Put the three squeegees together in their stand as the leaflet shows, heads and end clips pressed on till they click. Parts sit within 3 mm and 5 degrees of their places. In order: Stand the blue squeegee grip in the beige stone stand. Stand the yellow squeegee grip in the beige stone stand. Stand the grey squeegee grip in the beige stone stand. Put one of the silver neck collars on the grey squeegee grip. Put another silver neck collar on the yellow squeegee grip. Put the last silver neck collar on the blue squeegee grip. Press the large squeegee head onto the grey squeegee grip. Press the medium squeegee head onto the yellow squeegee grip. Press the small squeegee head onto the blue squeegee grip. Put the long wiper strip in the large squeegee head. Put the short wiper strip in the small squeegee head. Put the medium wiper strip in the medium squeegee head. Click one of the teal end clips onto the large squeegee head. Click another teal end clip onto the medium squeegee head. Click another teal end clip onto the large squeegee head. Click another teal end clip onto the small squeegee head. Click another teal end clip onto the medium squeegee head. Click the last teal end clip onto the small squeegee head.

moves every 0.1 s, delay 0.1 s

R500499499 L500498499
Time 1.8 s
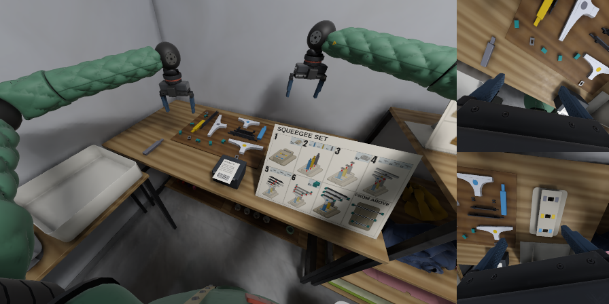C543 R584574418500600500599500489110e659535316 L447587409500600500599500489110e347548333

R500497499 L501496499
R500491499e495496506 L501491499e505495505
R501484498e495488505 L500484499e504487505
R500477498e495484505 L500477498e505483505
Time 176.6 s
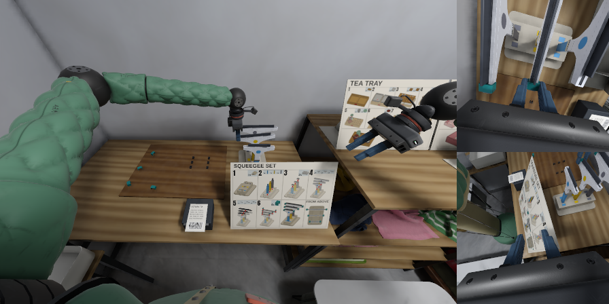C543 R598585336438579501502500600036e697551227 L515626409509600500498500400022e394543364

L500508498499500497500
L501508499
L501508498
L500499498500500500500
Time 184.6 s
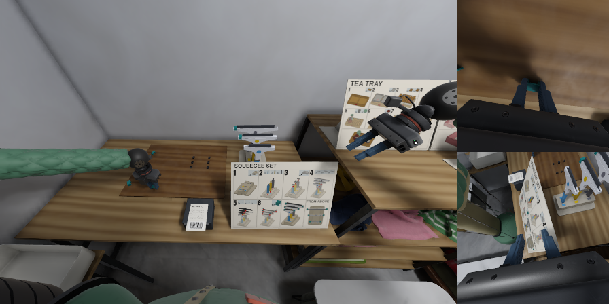C543 R599585337438579501502500600036e697551228 L404673365500600500599500486022e318559294

L513477501500506500500
L525470504500510501500
L537466507500514500500e514489531
L546465509500517500500e519486538
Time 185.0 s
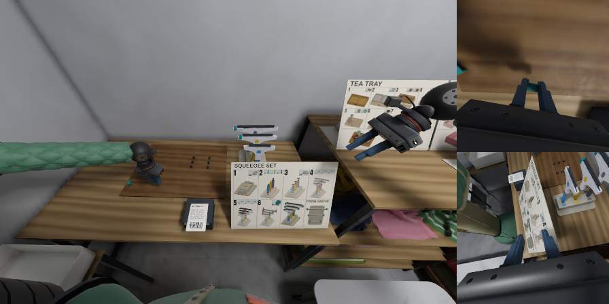C543 R599584337438579501502500600036e698551228 L412663367500600500597500476022e319558296

L554465510500520500500e527486547
L556469510500520500500e530486549
L557469510500520500500e533486549
L559469510500521500500e538484551
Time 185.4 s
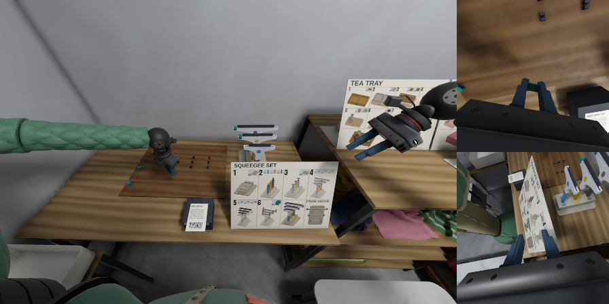C543 R599584337438579501502500600036e697551227 L434649371500600500586500449022e328552312

L558471510500521500500e541486549
L558472511500520500500e543486547
L559472511500520499500e547486545
L559472511500520499500e550484543
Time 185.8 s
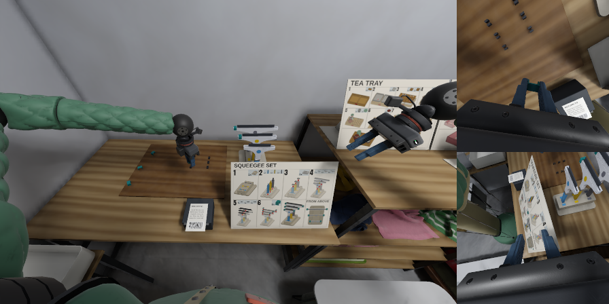C543 R599584337438579501502500600036e697551227 L460636376499600500566501425022e344545332

L558474511500520500500
L558474511500520500500
L558475510500521499500e553490534
L559476511500521499500e556489532
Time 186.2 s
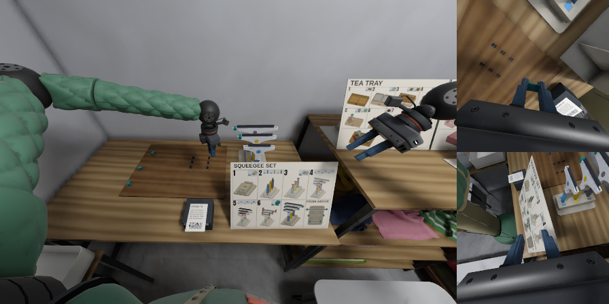C543 R599585336438579501502500600036e697551227 L482627381499600500545500410022e365538348

L561477512500521500500e557490530
L557481511501519500500e555496526
L552486509501517499500e552500522
L541493507500514499500e543503517
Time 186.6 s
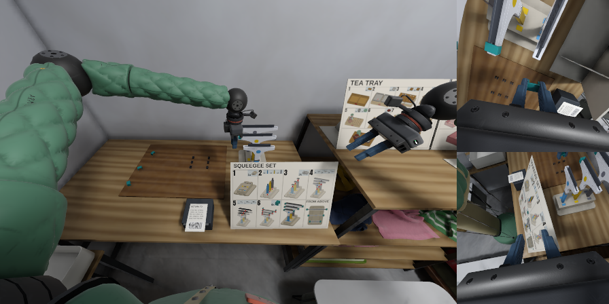C543 R598585336438579501502500600036e696551227 L511617386499600500512500401022e387533360

L529500505500511499500e535507513
L518504503501507499500e524508509
L507505501
hold
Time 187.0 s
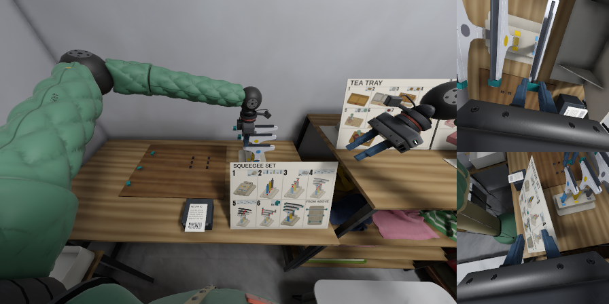C543 R598585336438579501502500600036e696551227 L522618388500600500498500400022e400534365

L498500499500500500500
L499499499
hold
hold
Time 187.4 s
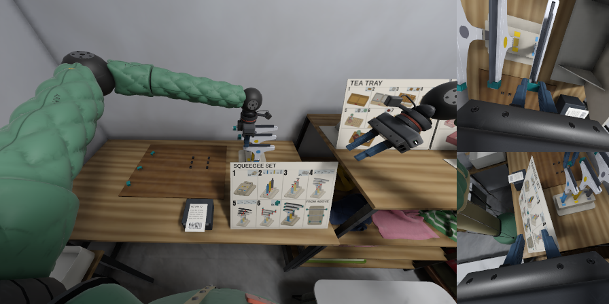C543 R598584336438579501502500600036e696551227 L523619388500600500498500400022e401535366

hold
hold
L497498499
L496498499
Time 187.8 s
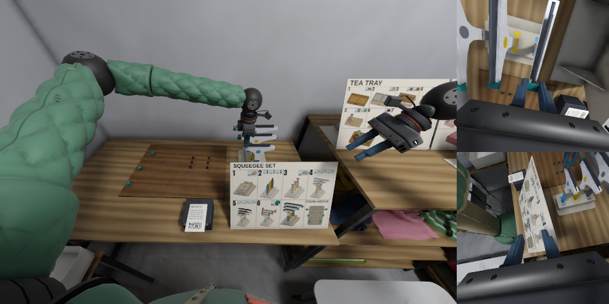C543 R598585336438579501502500600036e696551227 L522619388500600500498500400022e401535365

hold
hold
hold
L499500499
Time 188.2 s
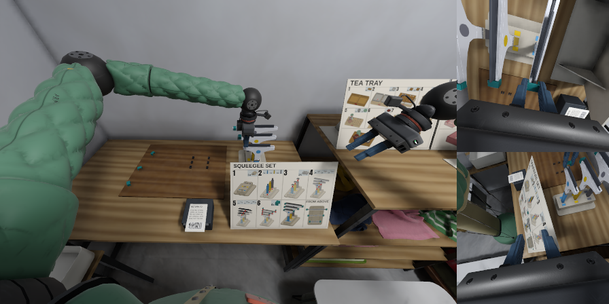C543 R598584336438579501502500600036e696551227 L522619388500600500498500400022e400535365

L499502499
L499504499
L499504499
L499504499
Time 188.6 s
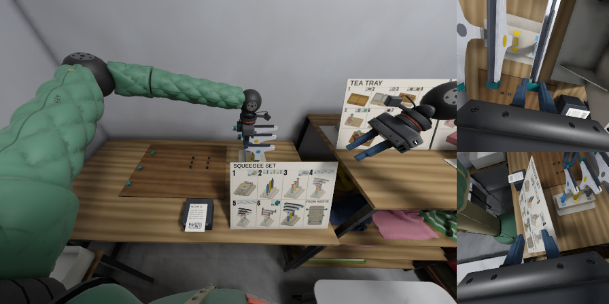C543 R598585336438579501502500600036e696551227 L522620388500600500498500400022e400535365

L499504499
L499504499
L499504499
L498504499500500499500
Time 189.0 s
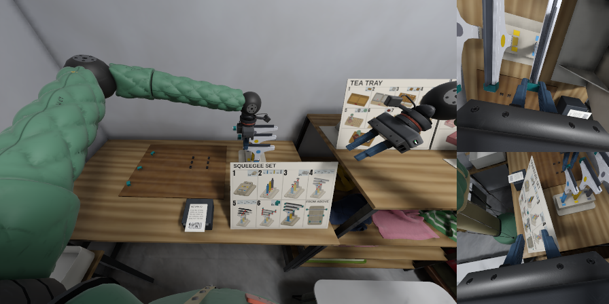C543 R598585336438579501502500600036e696551227 L522622388500600500498500400022e401537366

L498504499500500497500
L497503499500500496500
L497503499500500496500
L497504499500500495500
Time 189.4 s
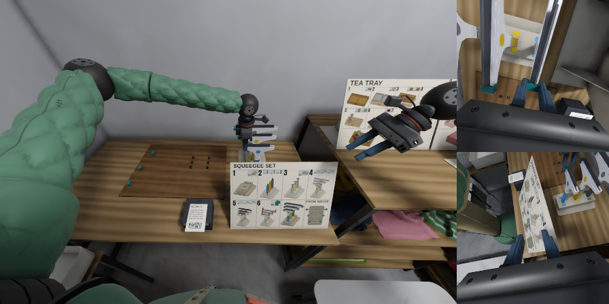C543 R598584336438579501502500600036e696551227 L521624388504600500498500400022e399539365

L498505500500500495500
L498506499500500496500
L499506499
L500506499500500498500
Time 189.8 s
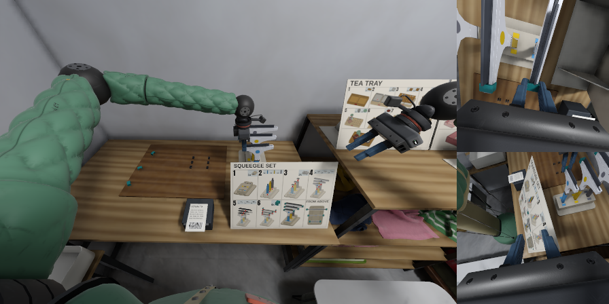C543 R598585336438579501502500600036e697551227 L521625389509600500498500400022e395542365

L500507499e504507502
L499499499500500500500e505504502
L500498499500500500500e504505502
Le505503502
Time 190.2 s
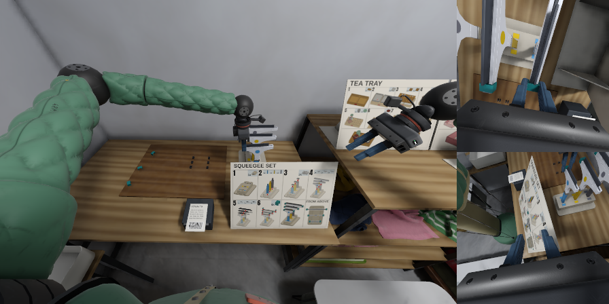C543 R598585337438579501502500600036e697551227 L521625389510600500498500400022e394542365

hold
L499500498
hold
hold
